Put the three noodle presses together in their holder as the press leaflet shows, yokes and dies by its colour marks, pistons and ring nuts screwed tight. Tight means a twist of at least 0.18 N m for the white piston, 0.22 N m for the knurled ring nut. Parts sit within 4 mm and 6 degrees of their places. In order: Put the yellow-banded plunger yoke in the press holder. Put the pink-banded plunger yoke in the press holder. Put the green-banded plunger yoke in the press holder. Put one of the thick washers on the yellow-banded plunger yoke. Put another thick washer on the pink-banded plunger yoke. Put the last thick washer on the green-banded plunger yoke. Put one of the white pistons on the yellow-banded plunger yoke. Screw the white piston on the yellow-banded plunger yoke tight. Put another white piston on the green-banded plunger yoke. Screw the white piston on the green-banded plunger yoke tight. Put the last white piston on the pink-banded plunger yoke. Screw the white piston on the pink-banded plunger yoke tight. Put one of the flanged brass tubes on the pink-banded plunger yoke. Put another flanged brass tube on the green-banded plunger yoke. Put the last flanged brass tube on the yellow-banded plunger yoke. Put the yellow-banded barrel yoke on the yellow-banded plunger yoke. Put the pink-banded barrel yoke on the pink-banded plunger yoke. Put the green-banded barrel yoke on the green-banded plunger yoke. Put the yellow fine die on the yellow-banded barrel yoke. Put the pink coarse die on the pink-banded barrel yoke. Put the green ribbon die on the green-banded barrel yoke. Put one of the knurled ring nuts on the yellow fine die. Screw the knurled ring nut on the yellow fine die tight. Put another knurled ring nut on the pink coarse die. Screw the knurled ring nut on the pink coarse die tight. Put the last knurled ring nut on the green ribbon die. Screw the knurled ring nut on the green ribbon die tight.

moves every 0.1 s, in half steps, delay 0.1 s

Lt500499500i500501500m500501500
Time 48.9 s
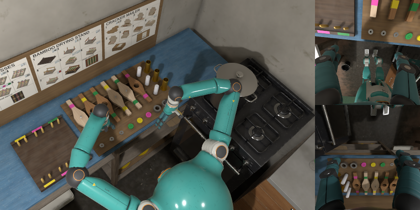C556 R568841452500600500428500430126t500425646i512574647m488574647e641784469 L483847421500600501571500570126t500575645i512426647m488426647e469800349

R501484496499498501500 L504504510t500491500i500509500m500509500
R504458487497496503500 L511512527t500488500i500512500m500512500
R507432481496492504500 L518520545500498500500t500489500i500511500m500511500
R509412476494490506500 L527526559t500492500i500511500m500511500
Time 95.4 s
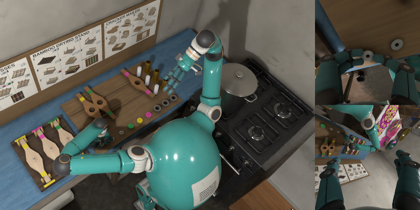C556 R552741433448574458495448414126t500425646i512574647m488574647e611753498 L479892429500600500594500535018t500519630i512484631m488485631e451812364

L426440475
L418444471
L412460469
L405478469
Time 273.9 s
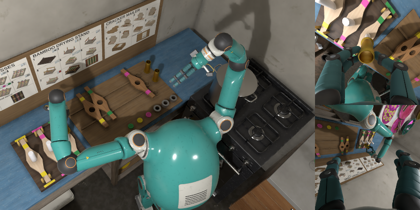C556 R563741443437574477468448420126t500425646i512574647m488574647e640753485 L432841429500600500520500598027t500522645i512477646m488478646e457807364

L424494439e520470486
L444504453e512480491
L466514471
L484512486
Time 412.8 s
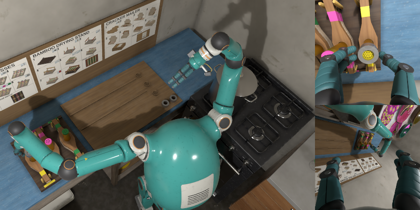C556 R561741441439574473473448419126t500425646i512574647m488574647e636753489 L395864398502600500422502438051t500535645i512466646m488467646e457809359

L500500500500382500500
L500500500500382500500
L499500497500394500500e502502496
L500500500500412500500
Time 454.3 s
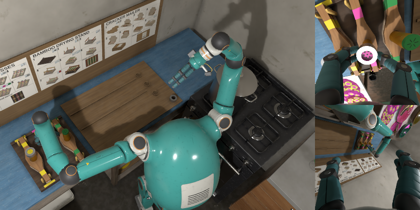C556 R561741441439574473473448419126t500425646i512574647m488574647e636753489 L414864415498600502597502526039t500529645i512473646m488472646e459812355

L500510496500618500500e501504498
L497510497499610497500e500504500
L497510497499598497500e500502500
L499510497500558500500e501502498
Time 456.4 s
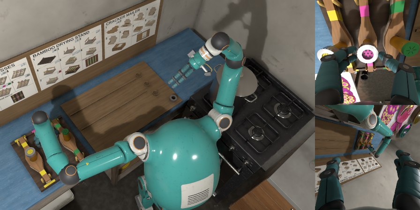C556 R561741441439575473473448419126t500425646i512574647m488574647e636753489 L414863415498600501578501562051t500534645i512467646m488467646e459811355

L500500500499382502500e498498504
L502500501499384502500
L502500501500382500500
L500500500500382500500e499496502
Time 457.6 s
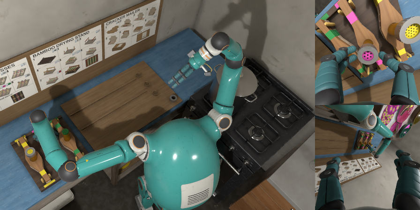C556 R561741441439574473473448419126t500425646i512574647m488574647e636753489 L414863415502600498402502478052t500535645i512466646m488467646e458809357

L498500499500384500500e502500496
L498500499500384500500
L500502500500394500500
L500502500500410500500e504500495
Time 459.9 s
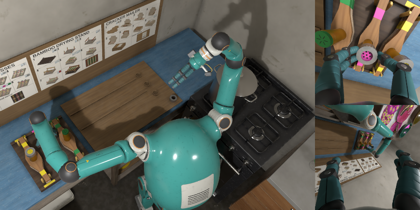C556 R561741441439574473473448419126t500425646i512574647m488574647e636753489 L414864415502600501438502421039t500529645i512473646m488472646e459808356

L502512501499618497500e496504505
L502510501499618497500e499502502
L503510499501620498500e501504498
L503512499501620498500e502504496
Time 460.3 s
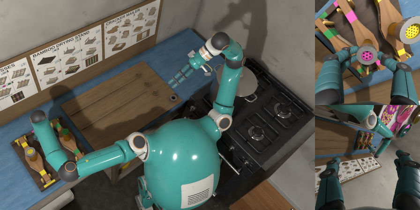C556 R561741441439574473473448419126t500425646i512574647m488574647e636753489 L414864415501600499400501499039t500529645i512473646m488472646e458809357

L503512499499618497500e501504498
L503510499498620499500e501504498
L503510497498620499500e502504494
L503510497499618497500e502504494
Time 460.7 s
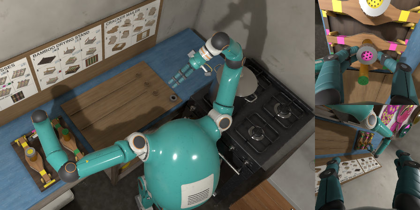C556 R561741441439574473473448419126t500425646i512574647m488574647e636753489 L414864415499600498437501578039t500529645i512473646m488472646e458810357

L503512497499620497500e502506494
L502510496499620497500e502506494
L502510494498620499500e502506494
L502512494498620499500e502508494
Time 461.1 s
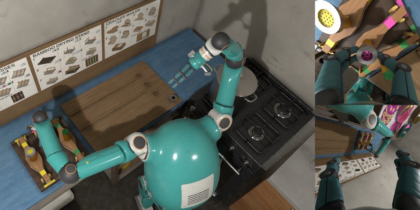C556 R561741441439574473473448419126t500425646i512574647m488574647e636753489 L414864415498600500522501598039t500529645i512473646m488472646e459811356

L502510494498618499500e502508496
L500510496498618499500e501504498
L500510496498618499500e502504496
L500510496498618499500e502504496
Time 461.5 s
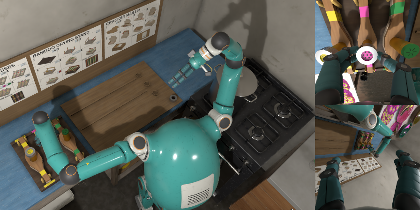C556 R561741441439574473473448419126t500425646i512574647m488574647e636753489 L414864415497600501590502544039t500529645i512473646m488472646e459812355

L498510495498618499500e501504498
L498510495499618497500e500506500
L498510495498608499500e500504500
L497510497500592500500e500502500
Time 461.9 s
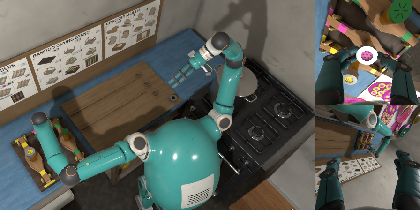C556 R561741441439574473473448419126t500425646i512574647m488574647e636753489 L414864415499600503591502459039t500529645i512473646m488472646e459813355

L497510497500556500500e501502498
L499510497498520499500
hold
hold
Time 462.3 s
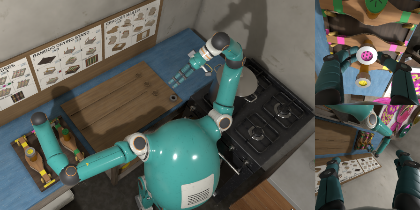C556 R561741441439574473473448419126t500425646i512574647m488574647e636753489 L414864415500600502572502430039t500529645i512473646m488472646e459813355

L497502497t500487496i500509498m500510498
L497498497500498500500t500499500i500501500m500501500
L498498499t500501500i500499500m500499500
L500498500500496500500t500502500i500498500m500498500
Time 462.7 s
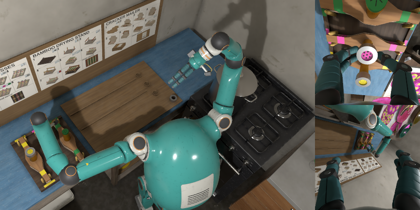C556 R561741441439574473473448419126t500425646i512574647m488574647e636753489 L414864415500600502572502431042t500530645i512472646m488471646e459813355

L500498500500482500500t500503500i500497500m500497500
L500500500500462500500i500497500m500497500
L500500500500428500500m500498500e501502498
L500500500500398500500i500498500
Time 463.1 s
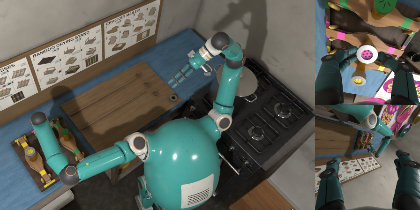C556 R561741441439575473473448419126t500425646i512574647m488574647e636753489 L414864415499600502586502449048t500533645i512469646m488468646e459812355

L501502498500386500500t500501500m500499500e500498500
L503502499500382500500
L502500501499380502500i500499500e499498502
L500500500499382502500t500501500
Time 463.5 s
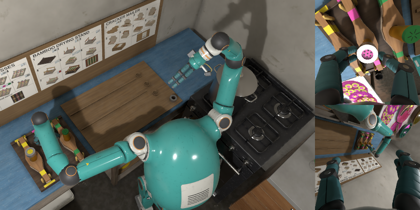C556 R561741441439575473473448419126t500425646i512574647m488574647e636753489 L414864414498600501595501532050t500534645i512467646m488467646e459812355

L499500502500382500500i500499501e498496504
L500500500500382500500
L500500500500384500500m500499500e498494504
L500500500500384500500
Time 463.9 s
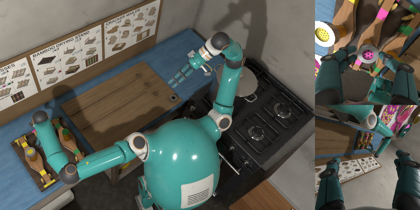C556 R561741441439575473473448419126t500425646i512574647m488574647e636753489 L414864414498600499533502594051t500535645i512466647m488467646e459811355

L500500500500384500500e498496504
L500502500499382502500
L499500502499382502500e495502507
L499500502500382500500
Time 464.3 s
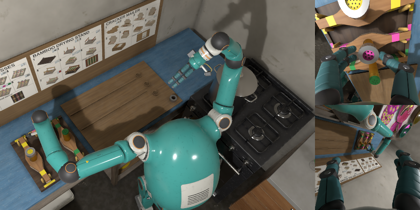C556 R561741441439574473473448419126t500425646i512574647m488574647e636753489 L414864415499600498447501585052t500535645i512466647m488466646e459809356

L500500500500382500500
L501500498500382500500e499496502
L500500500500382500500
L500500500500384500500e500500500
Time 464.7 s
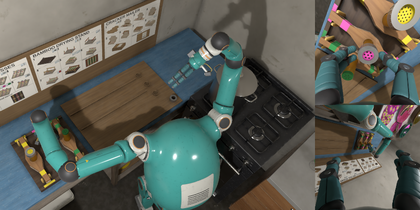C556 R561741441439575473473448419126t500425646i512574647m488574647e636753489 L414864415501600498401502512052t500535645i512466647m488466646e458809357

L500500500500382500500
L500500500500382500500e500498500
L500500500500382500500
L500502500500386500500e501500498
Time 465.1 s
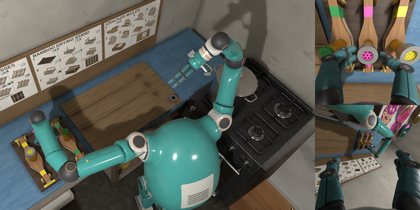C556 R561741441439575473473448419126t500425646i512574647m488574647e636753489 L414864415502600500429502430052t500535645i512466647m488466646e459808357

L498502499498398499500
L500500500500416500500
L500500500500452500500
L500500500500484500500
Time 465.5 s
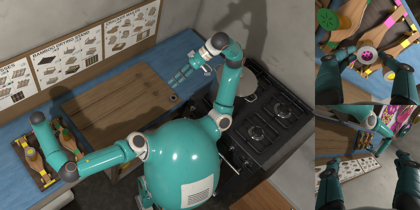C556 R561741441439575473473448419126t500425646i512574647m488574647e636753489 L414864415502600502491502400052t500535645i512466647m488466646e459808356

L500500500
hold
Lt500496501i500505500m500504501
hold
Lt500495500i500505500m500505500
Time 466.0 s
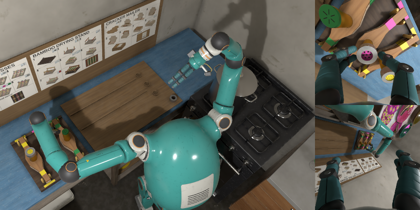C556 R561741441439575473473448419126t500425646i512574647m488574647e636753489 L414864415502600502493502400048t500533646i512468647m488468647e459807356

Lt500494500i500506500m500505500
Lt500497500i500506500m500506500
Lt500495499i500504499m500504499
Lt500485495i500511497m500511497
Lt500476491i500517494m500517494
L500500500500502500500t500474490i500519493m500519494
L500502500500516500500i500520494m500520494
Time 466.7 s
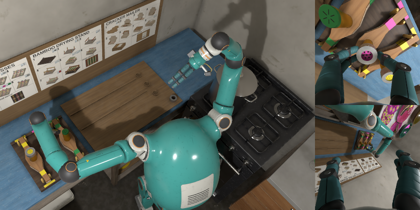C556 R561741441439575473473448419126t500425646i512574647m488574647e636753489 L414864415502600502493502400039t500528645i512473647m488472646e459807356

L500506500500538500500e497508501
L500508500500572500500
L500510500500602500500
L502510501500616500500e496504505
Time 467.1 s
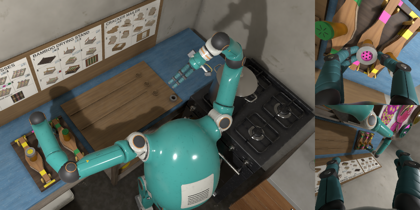C556 R561741441439574473473448419126t500425646i512574647m488574647e636753489 L414864415502600501454502411039t500528645i512473646m488472646e459808356

L502510501498620499500e497508503
L502512501498620499500e496506505
L502512501499618497500e500504500
L503514499501618498500e501504498
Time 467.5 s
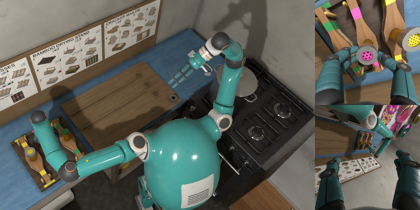C556 R561741441439574473473448419126t500425646i512574647m488574647e636753489 L414865415501600499402501481039t500529645i512473646m488473646e458809357

L503516499500618500500e502504496
L503516499498620499500e502504496
L503518497499618497500e502506496
L503520497499618497500e502506494
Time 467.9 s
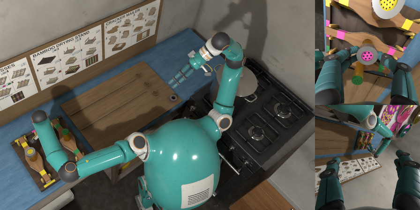C556 R561741441439574473473448419126t500425646i512574647m488574647e636753489 L414865415499600498424501565039t500529645i512474646m488473646e458809357

L502522496498618499500e502506494
L502522496498618499500e502508494
L502522496499618497500e502508494
L502522494499618497500e502508494
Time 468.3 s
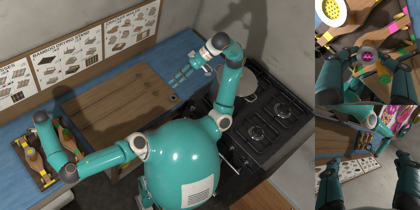C556 R561741441439574473473448419126t500425646i512574647m488574647e636753489 L414865415497600499502501600038t500529645i512474646m488473646e459811356

L502520494499620497500e506504490
L500520494499618497500e506504492
L500520496499620497500e502508494
L498518495499618497500e502508494
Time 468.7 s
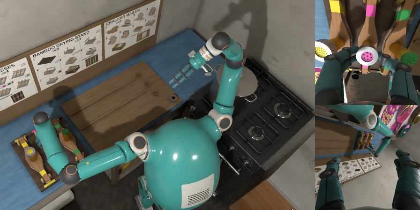C556 R561741441439574473473448419126t500425646i512574647m488574647e636753489 L414866415497600501580502561038t500529645i512473646m488473646e459811355

L497518497499618497500e502506496
L499518497501620498500e502506496
L499518497501618498500e501504498
L499518497498602499500e500504500
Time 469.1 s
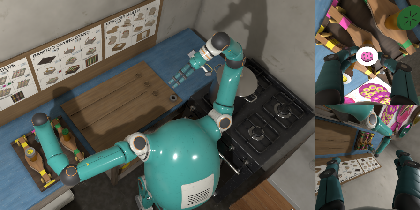C556 R561741441439574473473448419126t500425646i512574647m488574647e636753489 L414866415498600503597502476038t500529645i512473646m488473646e459813354

L499518497498580499500e500502500
L499518497499548497500e500500500
Le500502500
hold
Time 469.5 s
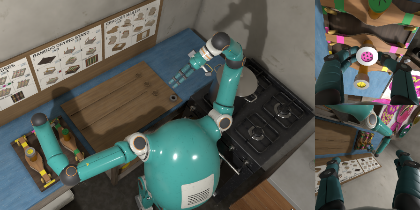C556 R561741441439574473473448419126t500425646i512574647m488574647e636753489 L414866415499600503575503433038t500529645i512473646m488473646e459813355

hold
L499510497t500480494i500515496m500514497
L499502497t500493498i500505499m500505499
L499492497t500501500i500499500m500499500
